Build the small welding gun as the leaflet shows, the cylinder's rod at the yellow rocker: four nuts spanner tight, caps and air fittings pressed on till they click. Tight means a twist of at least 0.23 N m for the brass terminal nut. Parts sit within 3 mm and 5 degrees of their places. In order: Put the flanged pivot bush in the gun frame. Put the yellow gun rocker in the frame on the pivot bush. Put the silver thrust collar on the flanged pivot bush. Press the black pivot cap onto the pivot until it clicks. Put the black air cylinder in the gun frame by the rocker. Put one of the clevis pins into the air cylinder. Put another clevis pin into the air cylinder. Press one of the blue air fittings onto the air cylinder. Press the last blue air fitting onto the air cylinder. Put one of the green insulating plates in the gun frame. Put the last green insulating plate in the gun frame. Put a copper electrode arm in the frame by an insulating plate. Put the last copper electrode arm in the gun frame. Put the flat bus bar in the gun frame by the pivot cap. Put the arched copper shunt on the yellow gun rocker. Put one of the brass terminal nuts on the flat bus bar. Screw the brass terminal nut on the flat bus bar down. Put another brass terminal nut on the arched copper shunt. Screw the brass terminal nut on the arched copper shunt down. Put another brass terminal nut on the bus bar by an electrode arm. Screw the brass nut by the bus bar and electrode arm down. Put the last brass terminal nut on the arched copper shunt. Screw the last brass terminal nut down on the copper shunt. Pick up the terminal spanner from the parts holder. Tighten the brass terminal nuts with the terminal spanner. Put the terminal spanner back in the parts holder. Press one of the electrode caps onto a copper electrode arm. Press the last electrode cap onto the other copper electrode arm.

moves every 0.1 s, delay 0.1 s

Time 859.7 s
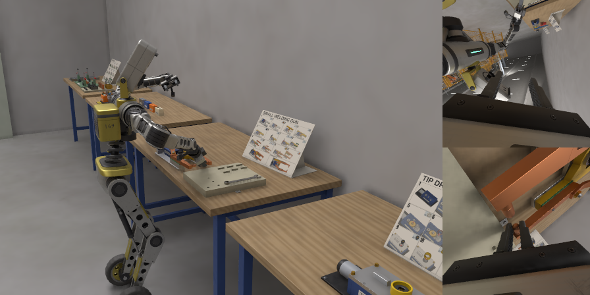C517 R478686782530569565456450574015e433621686 L427600881521506402589457516056e345608928

R502499500
R504500501
R506500503
R507500504
R508501504
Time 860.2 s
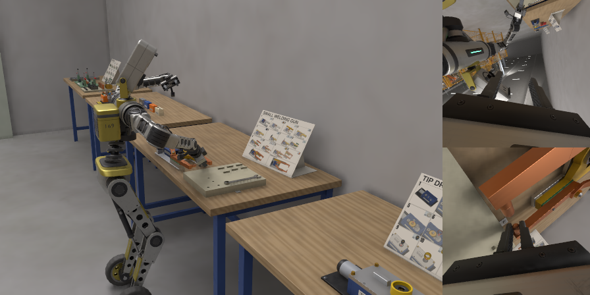C517 R479686783530569565456450574015e435620687 L427600881521506402589457516056e345608928

R508501504
R509501505
hold
hold
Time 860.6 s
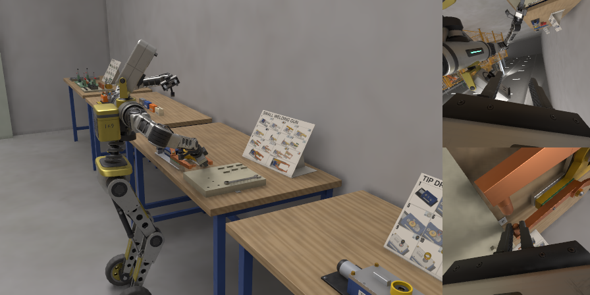C517 R480686784530570565456450574015e436620687 L427600880521506402589457516056e345608928

R505501502
R502500500
R500500498
R497499497
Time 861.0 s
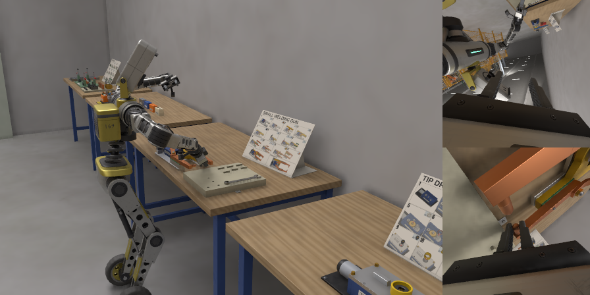C517 R480686784530569565455450574015e435620687 L427600881521506402589457516056e345608928

R495499495
R494498495
R494498495
hold
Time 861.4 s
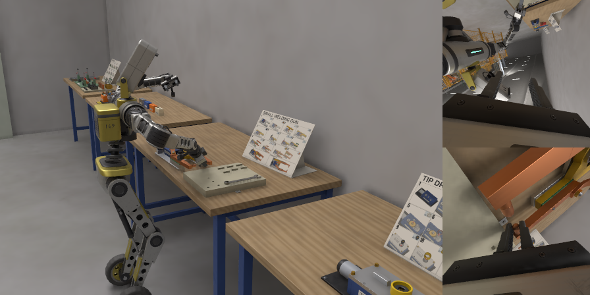C517 R478686783531569565456449574015e433621686 L427600881521506402589458516056e345608928

hold
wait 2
R499499498
R501499499500500499513
hold
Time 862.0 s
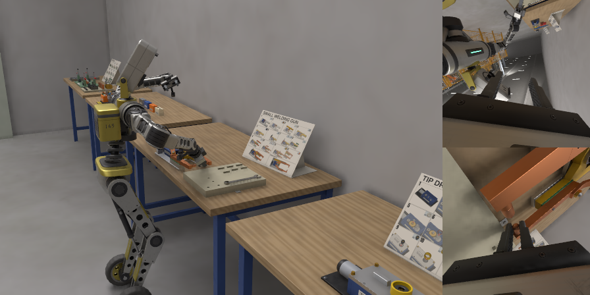C517 R478686782531569565456450574020e433621686 L427600881521506402589457516056e345608928

hold
hold
R499499500
R497490499499500501500
